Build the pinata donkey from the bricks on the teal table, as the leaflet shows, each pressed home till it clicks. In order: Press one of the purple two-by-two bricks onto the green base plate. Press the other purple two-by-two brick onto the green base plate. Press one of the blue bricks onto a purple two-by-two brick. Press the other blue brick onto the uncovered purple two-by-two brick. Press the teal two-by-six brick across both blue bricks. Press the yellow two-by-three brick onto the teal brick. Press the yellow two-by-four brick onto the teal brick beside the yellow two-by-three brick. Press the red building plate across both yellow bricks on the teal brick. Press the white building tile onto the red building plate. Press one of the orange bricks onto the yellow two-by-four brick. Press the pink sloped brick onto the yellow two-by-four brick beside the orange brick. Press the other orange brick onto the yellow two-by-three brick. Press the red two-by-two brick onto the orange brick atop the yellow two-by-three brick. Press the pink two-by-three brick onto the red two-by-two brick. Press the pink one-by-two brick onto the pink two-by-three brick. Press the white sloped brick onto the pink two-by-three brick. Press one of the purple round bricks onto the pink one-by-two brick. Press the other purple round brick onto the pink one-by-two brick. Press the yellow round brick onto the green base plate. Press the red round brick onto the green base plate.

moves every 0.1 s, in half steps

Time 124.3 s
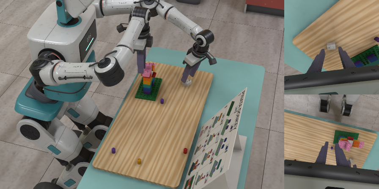C541 R499787613501600500523500597030e471734545 L554824648480596519431500428049e511747684

R454510384
R454514382
R456518383
R456522383
R456526385e403536424
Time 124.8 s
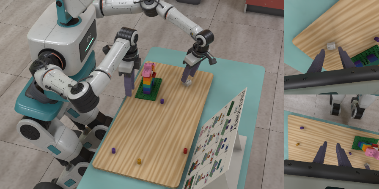C541 R487791581501600500523499597033e450742518 L554824648480596519431500428049e511748684

R455532386e395534434
R457536387
R458546391499500502500
R461556399
R467572414
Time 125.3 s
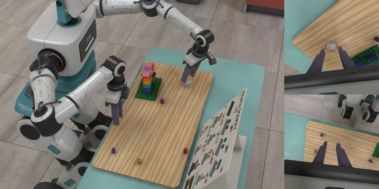C541 R476802552501600501523499597033e420753504 L554824648480596519431500428049e511747684

R474584432
R484584459
R494574481
R498556493
R499538497
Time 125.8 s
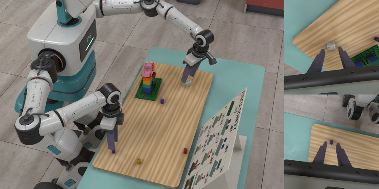C541 R473823541500600500523500597033e408760502 L554824648480596519431500428049e511747684

R500518500
hold
hold
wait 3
R501498503
hold
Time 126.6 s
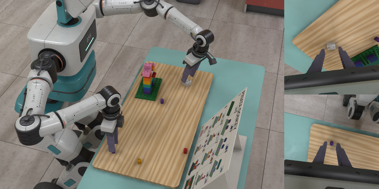C541 R473825541500600500523500597033e408760502 L554824648480596519431500428049e511747684

R500500500
hold
hold
L500514500500498500500
L500528500
L500530500
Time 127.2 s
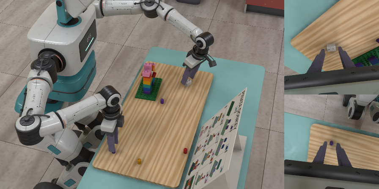C541 R473825541500600500523500597033e408760502 L554828648480596519431500427049e511749684

L500522500
L500512500
hold
hold
L498500499500500500471
hold
